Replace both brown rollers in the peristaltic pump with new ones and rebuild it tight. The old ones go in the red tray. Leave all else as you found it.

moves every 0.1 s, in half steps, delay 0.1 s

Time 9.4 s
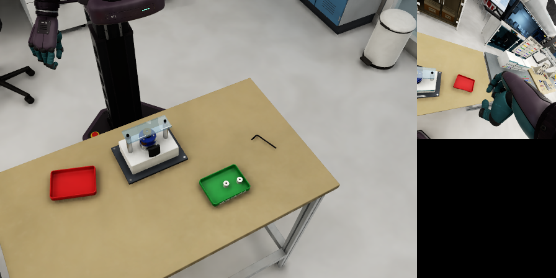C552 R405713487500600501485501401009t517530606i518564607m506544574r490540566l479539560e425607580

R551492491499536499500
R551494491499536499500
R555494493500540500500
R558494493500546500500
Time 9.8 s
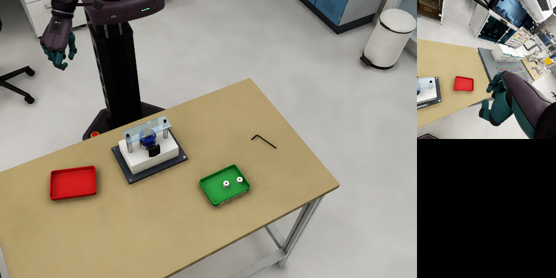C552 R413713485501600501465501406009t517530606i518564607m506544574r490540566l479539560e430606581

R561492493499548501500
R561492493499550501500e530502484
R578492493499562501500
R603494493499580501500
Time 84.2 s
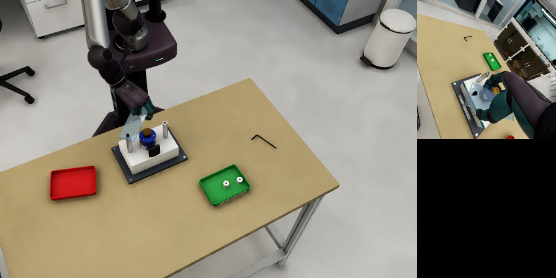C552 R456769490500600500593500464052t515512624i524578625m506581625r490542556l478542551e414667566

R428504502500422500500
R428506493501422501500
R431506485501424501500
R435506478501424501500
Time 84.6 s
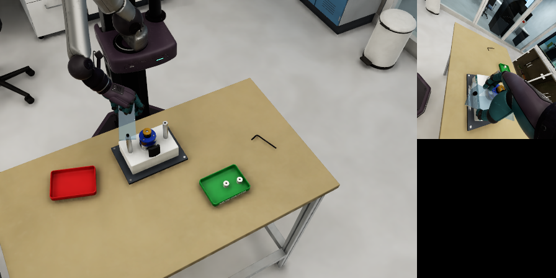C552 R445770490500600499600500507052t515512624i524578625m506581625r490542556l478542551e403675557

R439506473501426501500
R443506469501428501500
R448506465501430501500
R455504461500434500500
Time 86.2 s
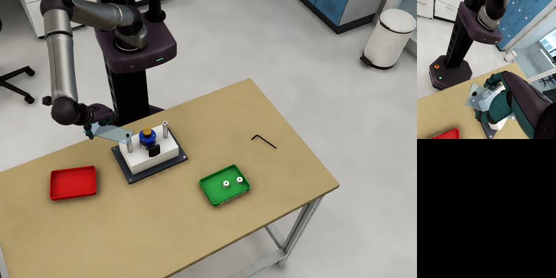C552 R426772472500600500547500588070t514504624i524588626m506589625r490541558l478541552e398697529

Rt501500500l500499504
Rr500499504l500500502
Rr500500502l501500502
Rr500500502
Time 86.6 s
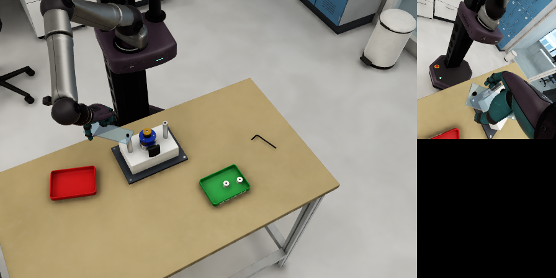C552 R426772472500600500548500588072t515503624i524590626m506590625r490540565l479540557e398697529

Rl500500502
Rl500500502
hold
hold
hold
R501498504
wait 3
R503474503500512500500t500506500i500495500m500494500
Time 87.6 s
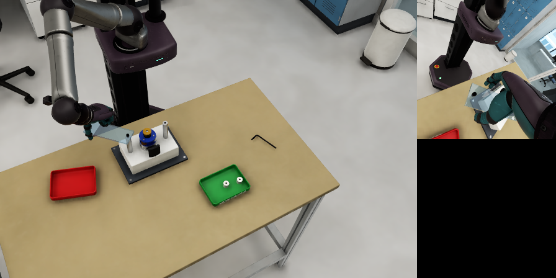C552 R426772473500600500548500588072t515503624i524590626m506590625r490540566l479539560e398696529

R506450503500528500500t500512500i500489500m500488500
R520432503500562500500t500512500i500489500m500489500
R537432503499594501500t500503500i500499500m500499500
R554444503500618500500t500507499i500497499m500497499r500500498l500500498
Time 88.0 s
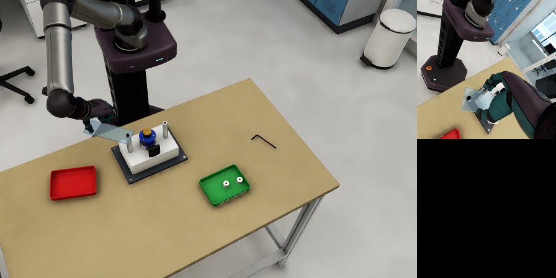C552 R428764473499600500570501572051t515514624i524580626m506580625r490540566l479539560e399691534

R565460503500630500500t500499500i500499500m500499500r499500500l500499500
R568476503500636497500t500504500i500495500m500496500r500500499l500500499
R566488501500640497500t500499500i500500501m500501500r500500501l500500501
R565494503499642499500t500506500i500498500m500498500r501500500l501500500
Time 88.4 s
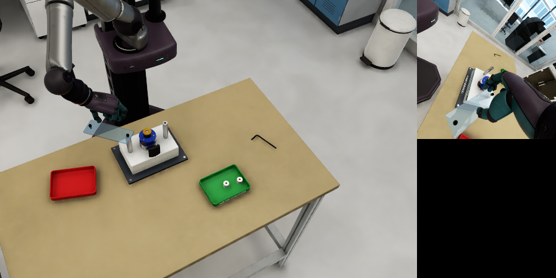C552 R439758473499600500600501507046t515517624i524577626m506578625r490540565l478539559e403678549

R564498501499642499500t500499500i500500499m500500501r500500501l501500501
R562500503499640499500t500499500i500500499
R559502503499636499500i500501500
R551504503497618500500
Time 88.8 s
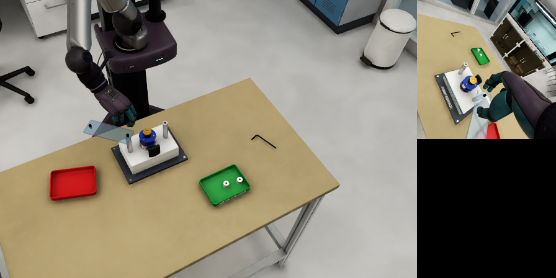C552 R449758473499600502576502435046t515517624i524577625m506578626r490540566l479539560e420666565

R541504501497596500500
R534504503497578500500
R530502501497570500500
R530504501497564500500
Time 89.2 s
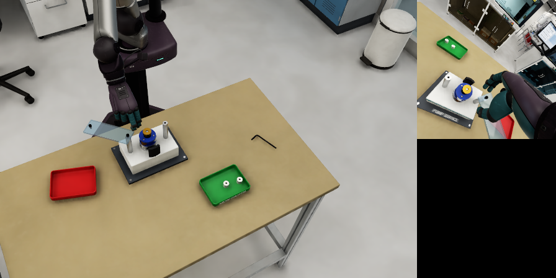C552 R455760473500600502535502407046t515517624i524578625m506578626r490540566l479539560e433662572

R531506500497562500500
R530510501497560500500
R530512501499558499500
R528514500499560499500
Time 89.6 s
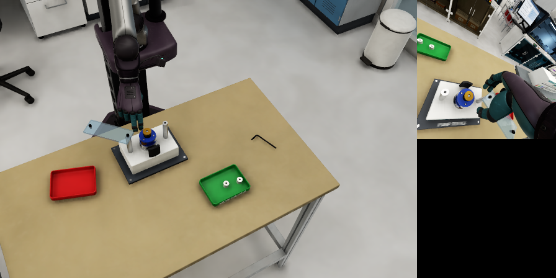C552 R460761473500600501503501400046t515517624i524578625m506578626r490540566l479539560e439662573

R525526500500566500500
R523536497499574501500
R520546497496578501500
R514554497496564501500
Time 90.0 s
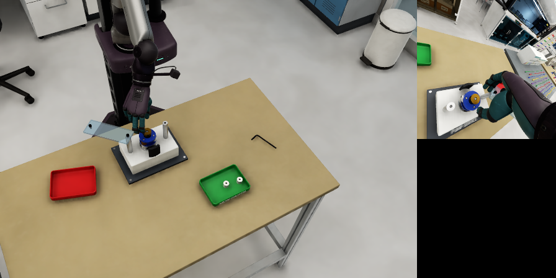C552 R465767473500600502465502406046t515516624i524578625m506578626r490540566l479539560e445663566

R508560500497542500500
R503546500
R500528503500510500500
hold
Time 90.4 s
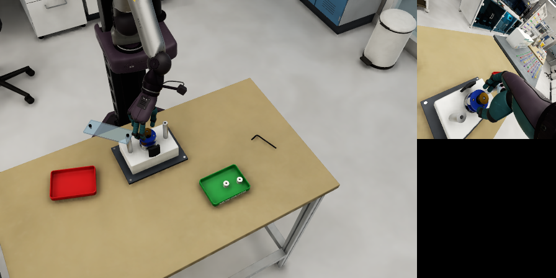C552 R466775472500600500449500414046t515516624i524578625m506578626r490540566l479539560e449665559

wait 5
R497498500
hold
hold
hold
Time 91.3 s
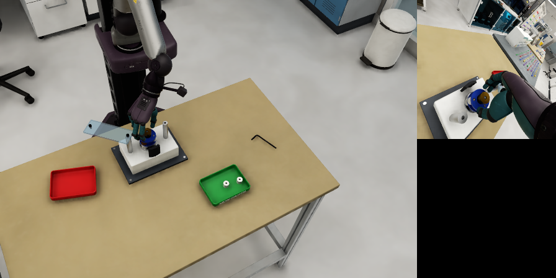C552 R466775472500600501448500415046t515516624i524578625m506578626r490540566l479539560e450666559

Rt500505500i500496500m500494499
Ri500495500
Rt500505500i500495500m500494500
Rt500504500i500495500m500495500
Rt500504500i500496500m500495500
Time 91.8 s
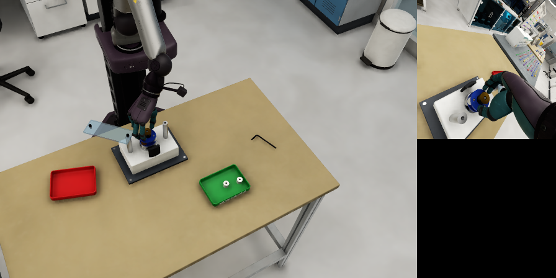C552 R466775472500600501448501415034t515522624i524571625m506570625r490540566l479539560e450666559

Rt500504500i500496500m500495500
Rt500504500i500496500m500495500
Rt500504500i500496500m500495500
Rt500504500i500495500m500500499
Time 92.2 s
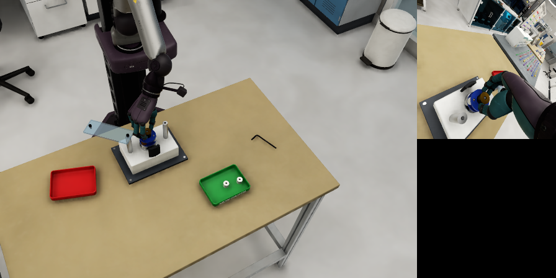C552 R466775472500600501448500415025t515526625i524566625m506565626r490540566l479539560e450666559

Rt500499500i500495500m500501500
Rt500505499i500499500m500497499
Rt501517495i499494498m499490497r500500498l500500498
R497500503500496500500t501521494i498492497m499489496r500500497
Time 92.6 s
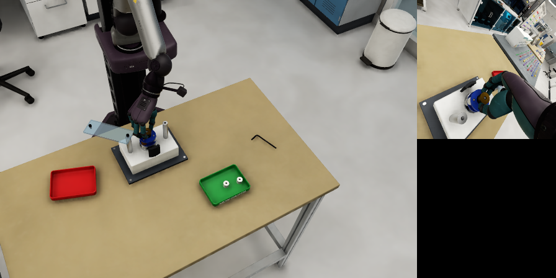C552 R466775472500600501448501415022t515527624i524564625m506565625r490540566l479539559e450666559

R496500501500478500500t502523493i498490497m499489496r500500497l501500497
R496498501500456500500t502523492i498490496m500488495r500500497
R496498501500438500500t502526491i499488496m500486495r500500497l501500498
R496498501499430499500t501529488i498486495m500486494r500500497l500500498
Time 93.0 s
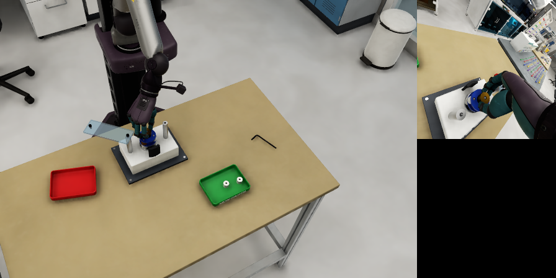C552 R466775472500600501465501406020t519529624i523564625m506564625r490540562l479539556e447665561

R499500501499426499500t499532486i498484494m500485493r500500497l500500498
R499500501499426499500t496532487r500500497l500500498
R500500500499426499500m500487494r500501497l500501498
R500500500499430501500t491530487l500501498
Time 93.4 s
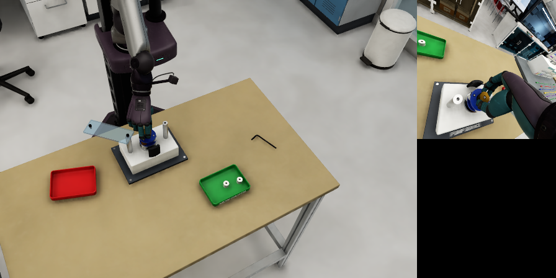C552 R465775472500600501504501400018t524530624i523564625m506562624r490540558l479540553e440664562

R499500501499430501500e397516479
R499500501500430500500t489530487r499501499l500501499
R499498501499440499500
R497498500499460499500e417524482
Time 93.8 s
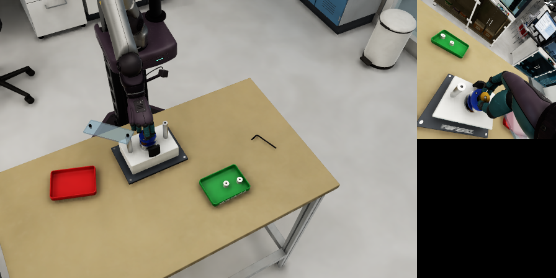C552 R466775473499600501543501410019t515529624i524562624m507565625r490541557l478541552e423667558

Ri498487495m499483493r500502499l500501499
hold
R494498497
Rt501531488i497488496
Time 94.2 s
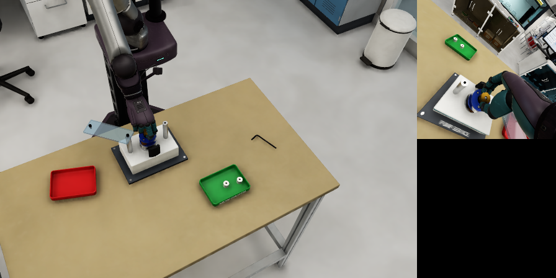C552 R466775473499600500548500412019t513529624i525562624m508565625r490543556l478542551e418669557

hold
R499500501
hold
hold
Rt503531487
R499498501500500500500
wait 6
Rt504531487m498482492
hold
Rt502518494i499493498m498490496
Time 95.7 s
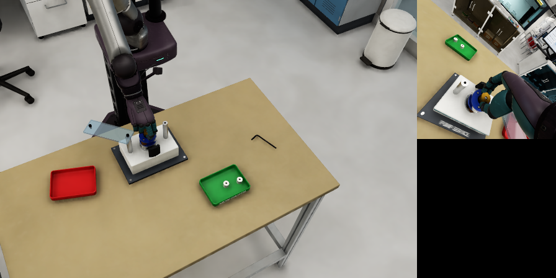C552 R466775473499600500548500412020t514529624i524562625m508565625r490543556l478542551e419669557

Rt500502500i500499500m500499500
Rt500498500i500502500m501502500
Rt500496500i500504500m501504500
Rt500491500i500510500m500509500r500499502l500499501
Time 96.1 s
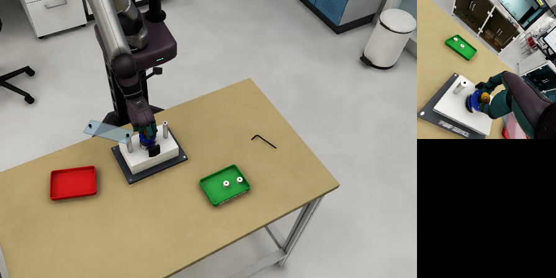C552 R466775473499600500548500412025t514526624i524565625m508568625r490543556l478542551e419669557

R500500503t501485500i500516501m499513500r500497503l500498504
Rt501490500i500511500m499509500r500498506l501497504
Rr500500504l501499505
Rr500500503
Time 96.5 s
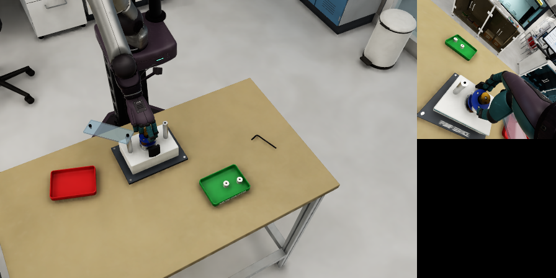C552 R466775473500600500548500412050t515514624i524579625m507580626r490541561l478539555e419669557

Rr500500502l500500503
R499498499t500501500r500500502
R497500492r500500502l500500502
R500500486r500500502
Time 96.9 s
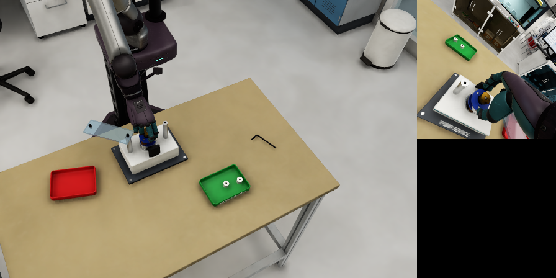C552 R466775472499600500548500412050t515514624i524579625m507580626r490541564l478539559e418669557

R503500483
R500500480r500500501
R491498475
R489498469
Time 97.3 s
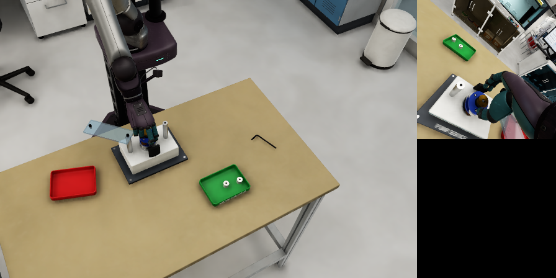C552 R466775469499600500548500412051t515513624i524579625m507580626r490541566l478540559e418670554

R491498463t500501500
R501500462
R515498465t501503500
R528498474
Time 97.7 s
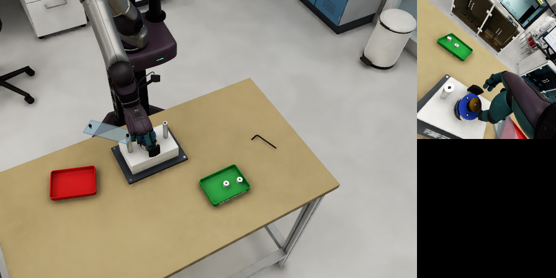C552 R466775463500600500548500412052t513512624i524579625m507580626r490541566l478540559e417672550

R535498487
R540498503t504504501
R538498518t506504501
R531498534t508502501
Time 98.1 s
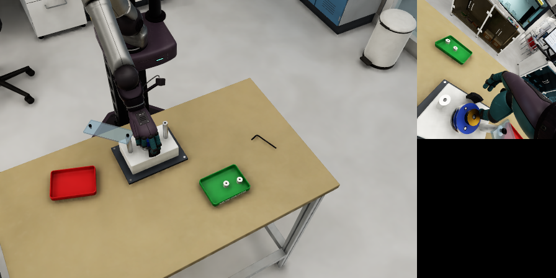C552 R471775461499600500549500413046t510518624i524579625m507580626r490541566l478540559e421672547

R519500544t509498500
R502502547t508493500
R483502542t504490501
R469502531t500490501
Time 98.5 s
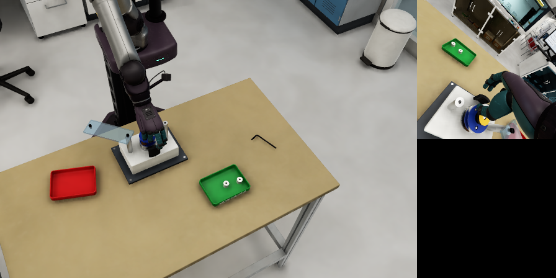C552 R473775467499600500548500413046t521519624i524579625m507580626r490541566l478540559e423670552

R460500517t498492500
R460498503t496495500
R465498487
R473498476t496500500
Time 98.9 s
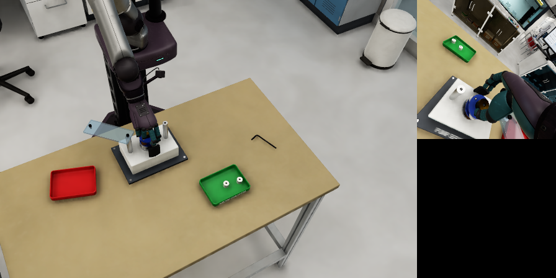C552 R467775469499600500548500412055t518510625i524579625m507580626r490541566l478540559e419670554

R486498466t497502500
R498500465t498504500
R514498466t499506500
R527500476t500506499
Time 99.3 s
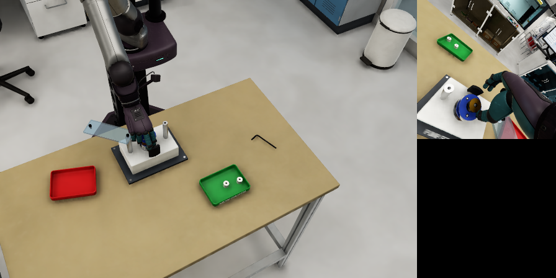C552 R466775463500600500548501412055t513510625i524579625m507580626r490541566l478540559e417672550

R535498487t502507499
R540498503
R538498518t506505500
R531498531
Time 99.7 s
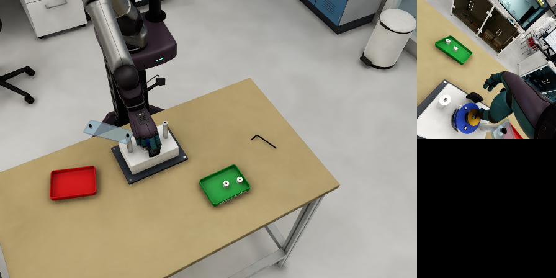C552 R472775462500600500549500413043t511521623i524579625m507580626r490541566l478540559e421672548

R517500542t508498501
R500500545t507493502
R485502544t505490502
R470502533t501489501
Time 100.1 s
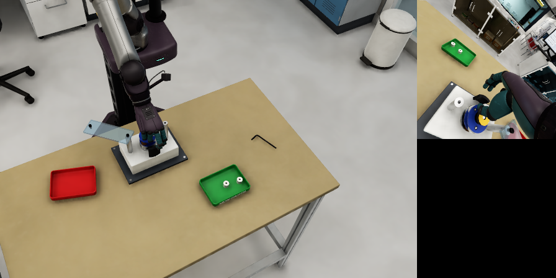C552 R473775467500600500548500413043t520521624i524579625m507580626r490541566l478540559e423670552

R462502519t498489501
R459500502t496492500
R462498487t496496500
R472498475t496500500
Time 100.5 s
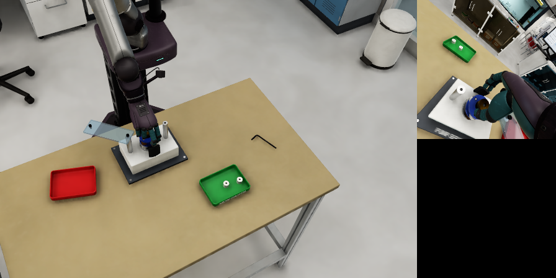C552 R466775468499600500548500412056t517509625i524579625m507580626r490541566l478540559e419670554

R484498468t497503500
R500500466t498505500
R515498467t499505499
R527498476t500506499
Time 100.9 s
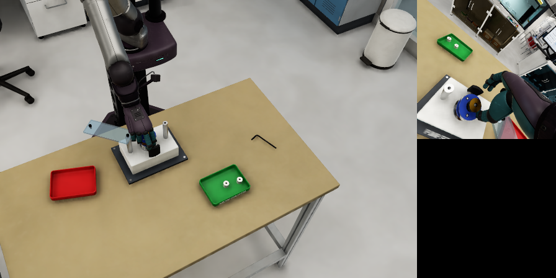C552 R466775463500600500548500412053t513511625i524579625m507580626r490541566l478540559e418672550

R535498487t502505499
R540498503t504506500
R538498518
R530498532t507502501
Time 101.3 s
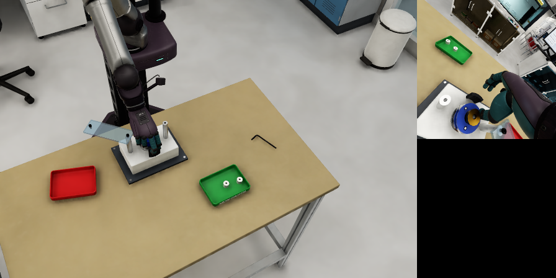C552 R471775461500600500549500413045t510519623i524579625m507580626r490541566l478540559e421672548

R517500542t508498501
R500500545t507493501
R486502542t505490501
R470502533t501488501
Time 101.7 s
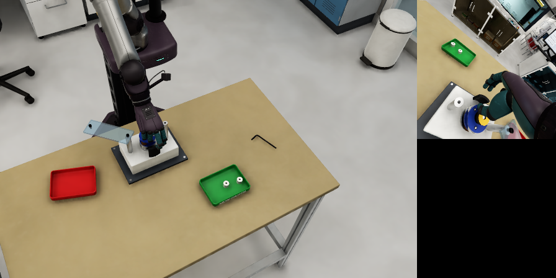C552 R473774467500600500549500413043t520522624i524579625m507580626r490541566l478540559e423669552

R460502520t498488501
R458500503t496491500
R462498487t496496500
R472498475t496500500e467516485
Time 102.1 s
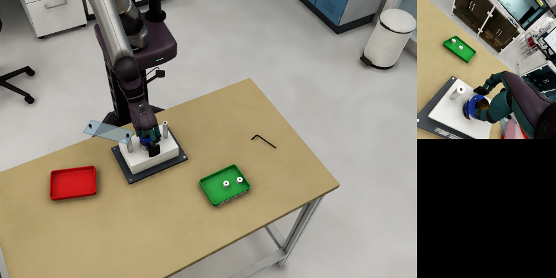C552 R467775469500600500548500412055t518509624i524579625m507580626r490541566l478540559e420670554

R484498468t497504500e476518476
R500500466t498506500e487516470
R514498466e504512470
R527498476t501506500e517506474
